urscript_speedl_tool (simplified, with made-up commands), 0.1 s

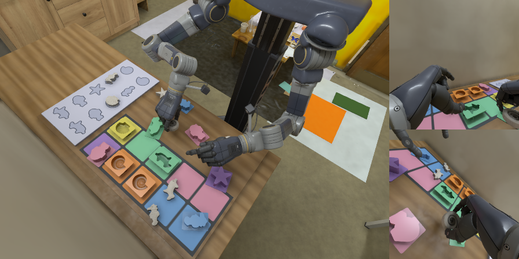R -49 691 460, 0 100 -1, -50 -1 -86, 30, tips 15 15 124, 15 75 125, 6 45 65, -10 42 57, -22 41 52. L 44 602 309, -79 58 19, 55 54 64, 45, tips 15 -6 124, 15 -88 125, 6 -43 74, -10 -40 66, -21 -40 59. Base. Camera 783, 5 84 53, 100 -6 0

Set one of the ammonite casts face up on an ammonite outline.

right: speedl(in_tool([-0.198, -0.126, -0.008, -0.02, 0.01, -0.30]), a=5)
right: rq_move(216)
right: set_thumb([0.000, 0.000, 0.000])
right: set_index([0.000, 0.000, 0.000])
right: set_middle([0.000, 0.000, 0.000])
right: set_ring([0.000, 0.000, 0.000])
right: set_little([0.000, 0.000, 0.000])
left: speedl(in_tool([0.106, 0.062, 0.183, -0.45, -0.56, -0.07]), a=5)
left: rq_move(134)
left: set_thumb([0.000, 0.000, 0.000])
left: set_index([0.000, 0.000, 0.000])
left: set_middle([0.000, 0.000, 0.000])
left: set_ring([0.000, 0.000, 0.000])
left: set_little([0.000, 0.000, 0.000])
set_base([0.000, 0.000, 0.00])
